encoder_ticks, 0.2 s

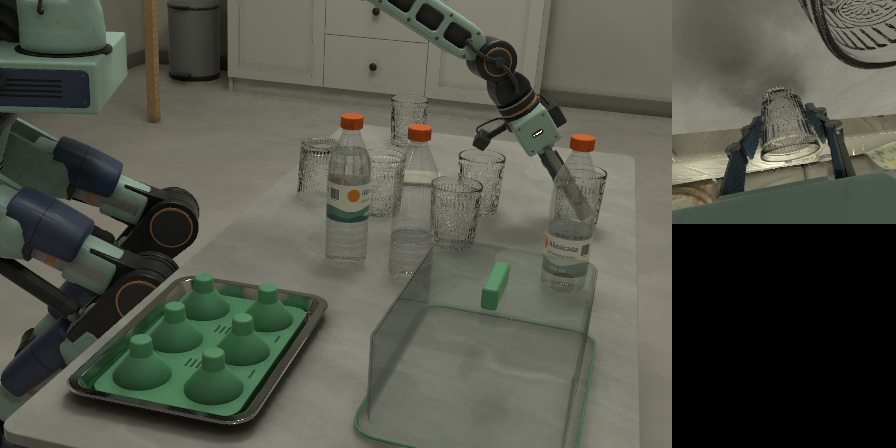R joints 14 81 22 43 -30 24 8, 865 -64 502, 58 1 -81, 0 100 1, 74. Torso joints 83. Base. Camera 384 -1471 1005, 6 93 -37, 100 -5 4
2203,2974,2304,2532,1702,2319,2136,74,83,0,0,2048

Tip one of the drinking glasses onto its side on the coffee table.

2202,2974,2301,2533,1702,2317,2138,64,83,0,0,2048
